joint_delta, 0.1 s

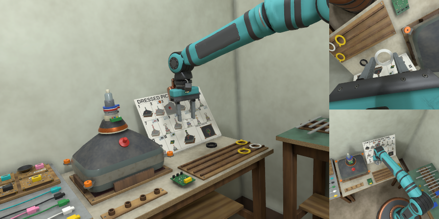R joints -16 2 104 0 73 23, 649 171 190, 0 0 -100, 11 99 0, 50. Camera -206 680 433, 88 -43 -20, -45 -89 -10

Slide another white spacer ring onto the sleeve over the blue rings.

R461519428500554588492
